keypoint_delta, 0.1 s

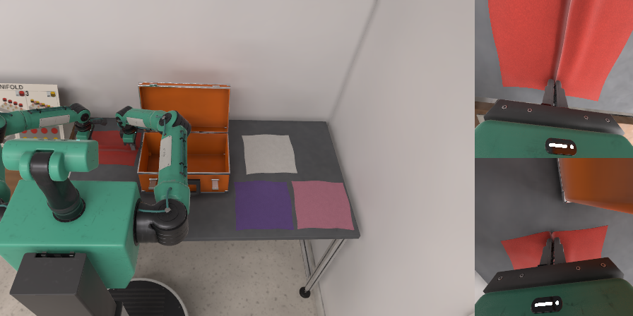R -406 1314 1127, 0 100 0, 3 0 -100, 3. L -610 1314 1127, 0 100 -1, 2 -1 -100, 3. Base. Camera 1329, 6 77 64, 100 -8 0

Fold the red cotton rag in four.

R501488501500499495500499504 L500488500500499495500499504 B500500500
